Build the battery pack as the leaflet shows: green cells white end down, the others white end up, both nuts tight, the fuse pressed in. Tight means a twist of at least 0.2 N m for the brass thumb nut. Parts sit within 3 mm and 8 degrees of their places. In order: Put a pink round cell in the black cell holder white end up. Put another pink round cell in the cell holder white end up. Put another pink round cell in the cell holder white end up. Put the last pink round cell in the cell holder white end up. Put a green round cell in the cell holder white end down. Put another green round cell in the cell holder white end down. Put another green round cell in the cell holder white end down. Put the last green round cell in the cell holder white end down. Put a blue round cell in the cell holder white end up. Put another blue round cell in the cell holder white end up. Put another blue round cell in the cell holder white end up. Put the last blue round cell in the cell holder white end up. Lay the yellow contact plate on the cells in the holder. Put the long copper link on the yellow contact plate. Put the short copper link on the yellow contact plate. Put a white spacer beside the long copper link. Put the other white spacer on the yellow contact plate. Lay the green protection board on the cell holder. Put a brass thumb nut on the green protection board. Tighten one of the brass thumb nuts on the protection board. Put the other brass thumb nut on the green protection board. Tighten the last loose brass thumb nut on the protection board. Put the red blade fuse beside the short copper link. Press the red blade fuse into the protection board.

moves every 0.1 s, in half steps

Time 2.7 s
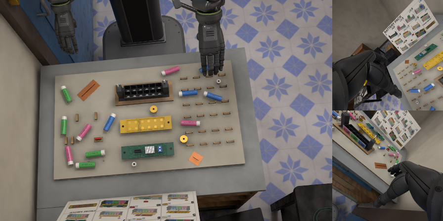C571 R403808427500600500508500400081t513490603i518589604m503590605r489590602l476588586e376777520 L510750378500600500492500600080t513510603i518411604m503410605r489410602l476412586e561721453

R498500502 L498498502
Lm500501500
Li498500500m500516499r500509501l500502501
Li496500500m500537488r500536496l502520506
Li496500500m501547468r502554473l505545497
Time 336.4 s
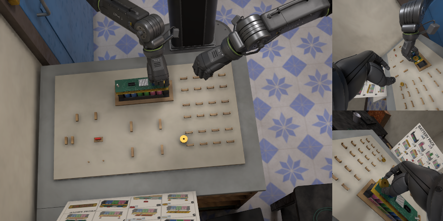C571 R478810387500600500520500402010t509524605i518554606m506538558r492535552l482533547e418775461 L510769375488598487596515523013t512479605i513443605m506463562r492466555l482468550e603728420

Rt508512496i496488496
Rt507512496
Rt503498500i498501500
Rt501495500i499504500
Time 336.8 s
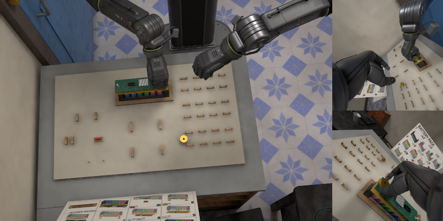C571 R478810387500600500520500402011t515522605i512555606m506538558r492535552l482533547e418775461 L510769375488598487596515523013t512479605i513443605m506463562r492466555l482468550e603728420

Rt499495500i500505500
Rt495497500i505503500
Rt488501500i511499500
Rt485506500i514495500
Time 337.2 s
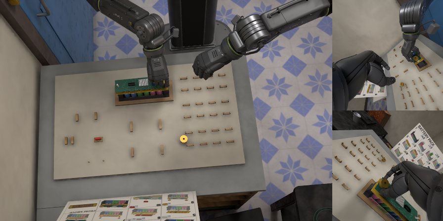C571 R478810387500600500520500402018t510518605i517559606m506538558r492535552l482533547e418775461 L510769375488598487596515523013t512479605i513443605m506463562r492466555l482468550e603728420

Rt488508499i511493499
Rt496509500i504492499
Rt505511499i497489498
Rt509512499i493488497
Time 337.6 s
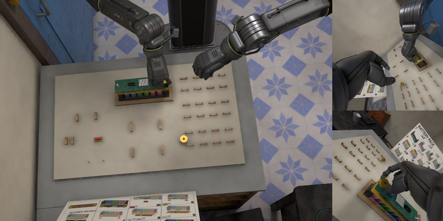C571 R478810387500600500520500402003t501529604i527550605m506538558r492535552l482533547e418775461 L510769375488598487596515523013t512479605i513443605m506463562r492466555l482468550e603728420

Rt510507499
Ri494491497
Rt510506499i494491497
Rt510507498i493491496
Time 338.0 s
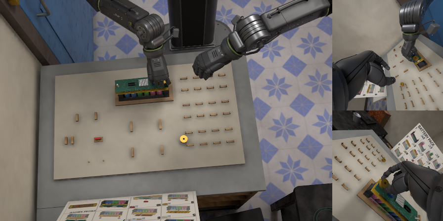C571 R478810387500600500520500402004t503527605i525551606m506538558r492535552l482533547e418775461 L510769375488598487596515523013t512479605i513443605m506463562r492466555l482468550e603728420

Rt511507498i493491496
Rt511508497i493491496
Rt511510497i494490496
Rt510511496
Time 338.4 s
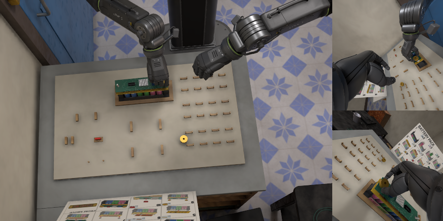C571 R478810387500600500520500402010t510523605i516554606m506538558r492535552l482533547e418775461 L510769375488598487596515523013t512479605i513443605m506463562r492466555l482468550e603728420

Ri498488496
Rt503500500i497500500
Rt502497500i498503500
Rt502496500i499505500
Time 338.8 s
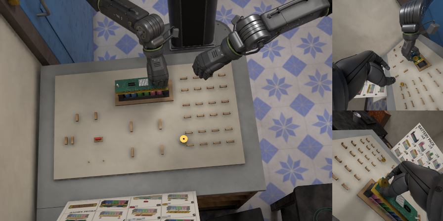C571 R478810387500600500520500402014t514521605i512557606m506538558r492535552l482533547e418775461 L510769375488598487596515523013t512479605i513443605m506463562r492466555l482468550e603728420

Rt498497500i503503500
Rt491499500i508501500
Rt485503500i513496500
Rt485507500i513494500
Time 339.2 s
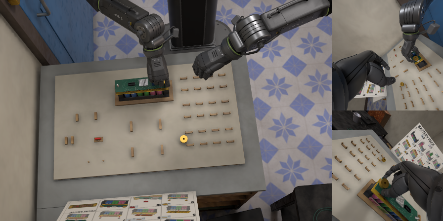C571 R478810387500600500520500402016t507519605i520558606m506538558r492535552l482533547e418775461 L510769375488598487596515523013t512479605i513443605m506463562r492466555l482468550e603728420

Rt492508499i507492499
Rt502510499i500491498
Rt509512498i494488497
Rt510511499i493488497
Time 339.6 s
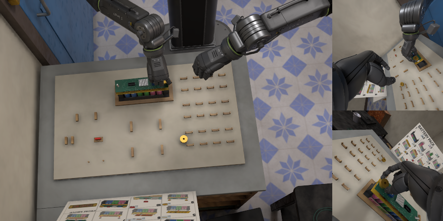C571 R478810387500600500520500402003t501528604i526550605m506538558r492535552l482533547e418775461 L510769375488598487596515523013t512479605i513443605m506463562r492466555l482468550e603728420

Rt509506499i493491497
Rt510506499
Ri493491496
Rt511508498i494491496
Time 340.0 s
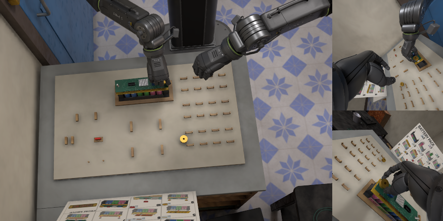C571 R479810387500600500520500402006t504526605i522552606m506538558r492535552l482533547e418775461 L510769375488598487596515523013t512479605i513443605m506463562r492466555l482468550e603728420

Rt511509497i494491496
Rt511510497i494490496
Rt511511496i495489496
Ri496488496
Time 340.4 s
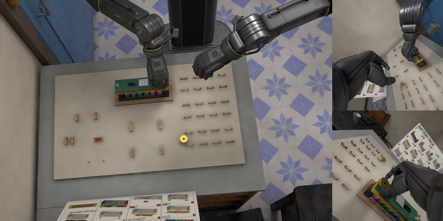C571 R478810387500600500520500402011t510523605i516554606m506538558r492535552l482533547e418775461 L510769375488598487596515523013t512479605i513443605m506463562r492466555l482468550e603728420

Rt508513496
Rt504498500i498502500
Rt503495500i499505500
Rt500496500i501504500
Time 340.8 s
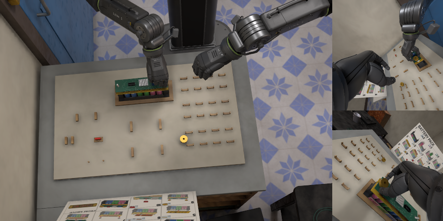C571 R478810387500600500520500402015t515520604i513558605m506538558r492535552l482533547e418775461 L510769375488598487596515523013t512479605i513443605m506463562r492466555l482468550e603728420

R502500502t494498500i506502500
Rt487502500i512498500
Rt485506500i514494500
Rt489508500i509493500
